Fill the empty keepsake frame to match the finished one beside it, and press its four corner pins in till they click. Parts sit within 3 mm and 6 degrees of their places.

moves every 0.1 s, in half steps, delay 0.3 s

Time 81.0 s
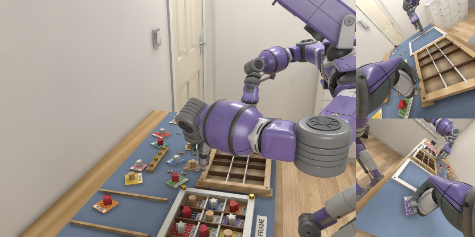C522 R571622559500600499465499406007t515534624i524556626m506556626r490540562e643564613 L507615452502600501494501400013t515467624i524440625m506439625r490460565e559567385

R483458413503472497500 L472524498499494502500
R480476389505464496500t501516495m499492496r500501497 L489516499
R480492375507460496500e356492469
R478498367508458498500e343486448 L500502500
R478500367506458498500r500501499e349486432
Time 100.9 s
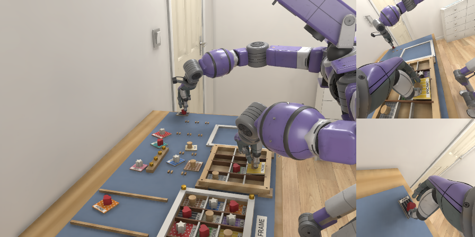C522 R500621595499600500473499596033t515523624i523571625m506571625r490540566e581562586 L551617456516598509513507401012t515469624i524442625m506441625r490457556e586562369

L507510502494500514500
L507510502494500514500
L507510502493500512500
L505510503495500510500
L503512503
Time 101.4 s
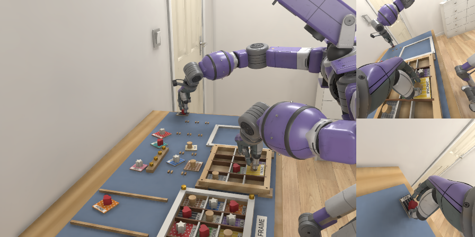C522 R500623595499600500473499596033t515523624i523571625m506571625r490540566e581563586 L551619456509600505512504401012t515469624i524442625m506441625r490457556e587562368

L502510501
hold
hold
Ri500499500m500499500 Lt502487496i499507498m500505498
R501500502500498500500t500504500i500495500m500495500 Lt501494498i499503499m500502499
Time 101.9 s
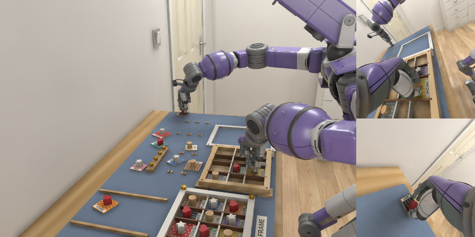C522 R500623595499600500473499596033t515523624i523571625m506571625r490540566e581563586 L551622457503600502512501401012t515469624i524442625m506441625r490457556e587562368

Lt500501500i500499500m500499500
R500500500500500500500t500504500i500495500m500495500
Rt500504500i500495500m500495500 L500500500t500502500i500499500m500498500
Ri500495500m500495500 L500498500t500502500i500498500m500498500
Rt500503500i500495500m500495500 L500488500t500504500i500496500m500496500
Rt500499500i500495500m501500500 L498476501t500504500i500493500m500494500r500502504
Ri500494500 L489468505t500502500r500501505
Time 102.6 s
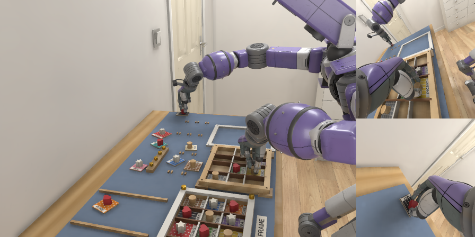C522 R500623595499600500472499596020t515528624i523563626m506563625r490540566e581563586 L551622456503600502512501401017t515471624i524440626m506439625r490457556e587562368

Rt500504499i500498499m500497499 L472466512r500501506
R500502500t501512497i499498498m499494498r500500498 L444478523r500501506
R500500500t501513497i499498498r500500497 L418490532501498502500
R500490500 L396498543499496502500r500501503e412520547
R500476500t500510498i499495499m500495498r500500497 L385500548499496502500e407516559
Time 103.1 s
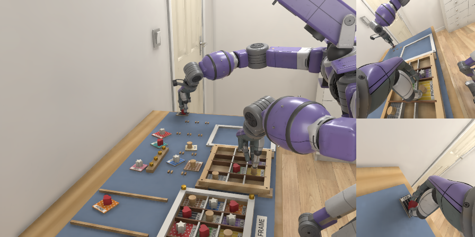C522 R500623595499600500472499596017t515528624i524559626m506561625r490540566e581563586 L548615458503600502512501401027t515474624i524432626m506433625r490459562e582563370

R504456491500492500500r500500497e509470510 L378500552499496502500r500500501e406512569
R507444475500480500500 L378502552499496502500e412510576
R514446448502460501500t500511497m500494498r500501497 L378500552499496502500e419510580
R519460424502442501500i500494498 L383502549499496502500e430508581
R525478399502424501500t500512497r500501497 L396508543499496504500
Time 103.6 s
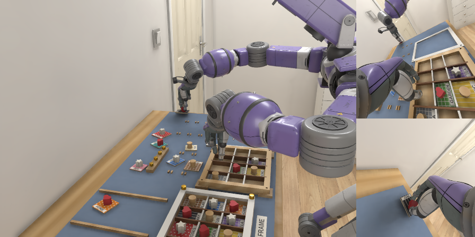C522 R500617593499600501468499595016t515530624i523560626m506561625r490540561e583558588 L520615470502600501515501401027t515474624i524432626m506433625r490460566e559567386

R528492390503416503500t501513496i499493498m500493497 L420516534
R530500383501412504500t501514496r500501498e536500529 L450522521
R530500383501412504500e530498523 L472524510
R532500380499408504500r500501499e524502518 L488516501
R530500383499408504500e516502512
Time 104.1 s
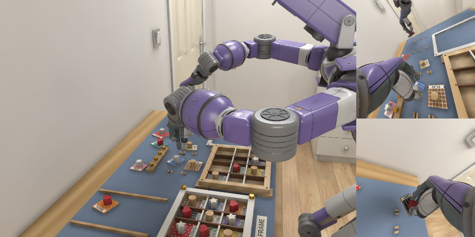C522 R506610571496600503421495561015t515530624i524559626m506561625r490542557e592555596 L495617481501600500517500401027t515474624i524432626m506433625r490460566e545570403

R530500383497408505500e508502506 L500502500
R528500383497410505500e498502499
R528498381495408506500e487502491
R528500381495408506500
R528502381495408506500
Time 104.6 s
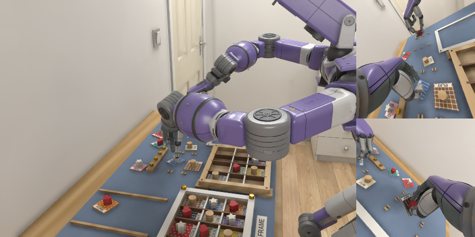C522 R514610541492600498401491487015t515530624i524559626m506561625r490543556e595555598 L492619481500600500517500401027t515474624i524432626m506433625r490460566e545570404

R526498384495410504500
R526500382492408502500
R524500383492410502500
R526500382492410502500
R525502386494414502500e429546400
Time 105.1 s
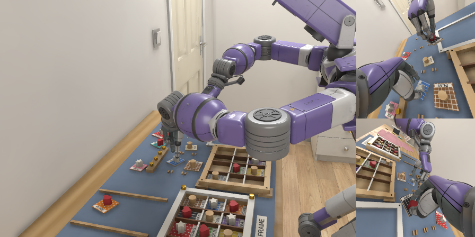C522 R521610511493599489441487420015t515530624i524559626m506561625r490543556e585559590 L492619481500600500517500402027t515474624i524432626m506433625r490460566e545571404

R521512402494426500500e442536400
R519522422496440499500
R511528453496462501500
R505528476499480502500
R502518491
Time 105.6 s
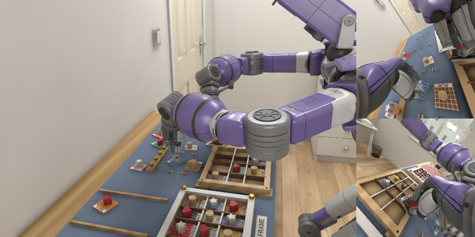C522 R528611483504598482509481402015t515530624i524559626m506561625r490543556e569570567 L492619481500600500517500402027t515474624i524432626m506433625r490460566e545571404

R501508498500498500500
R500502500
hold
hold
R496502501498496501500 L499502498500498500500
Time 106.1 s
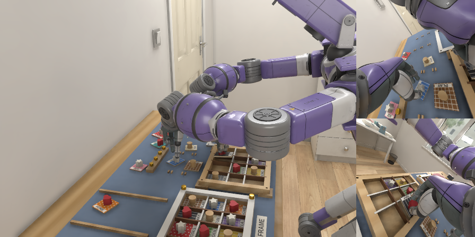C522 R529616478506598481523480405015t515530624i524559626m506561625r490543556e568574562 L492619481500600500517500401027t515474624i524432626m506433625r490460566e545571404

R495506504497490503500 L499506498500496500500
R496510501 L499510498
R498510501 L500510500
R497508503 L500510500
R496504507 L500510500
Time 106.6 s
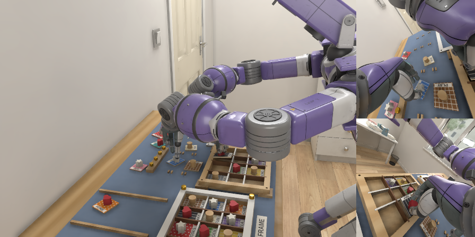C522 R528617478506598480527479406015t515530624i524559626m506561625r490543556e567575561 L492620481500600500519500402027t515474624i524432626m506433625r490460566e545571404

R497504505507500502500 L500510500
R499508498514500504500 L500510500
R502510493519500507500
R500510494519500507500
R500510494516500506500
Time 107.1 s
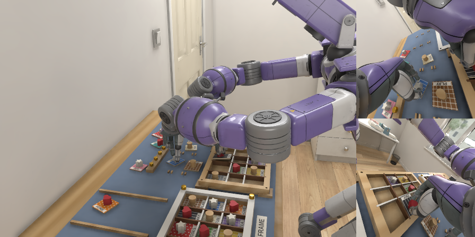C522 R528618479505599484528484405015t516530624i524560626m506561625r490543556e567574560 L492623481500600500519500402027t515474624i524432626m506433625r490460566e545572404

R502510493514500504500
R503510495
R501510498e496494495
R502508499
hold
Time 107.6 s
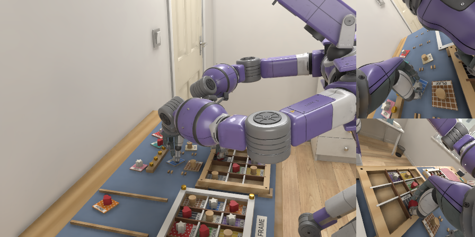C522 R528621478500600497528497404015t516530624i524559626m506561625r490543556e565571557 L492623481500600500519500402027t515474624i524432626m506433625r490460566e545572404

hold
hold
R500502500502498499500t500507498i499496498m500496498 Lt500496500i500506500m500504500
Rt500501500i500499500m500499500 L501502502500498500500
R500500500t500499500i500501500m500501500 Lt500496500i500506499m500504500
R500498500t500499500i500502500m500502500 Lt500497500i500506499m500505500
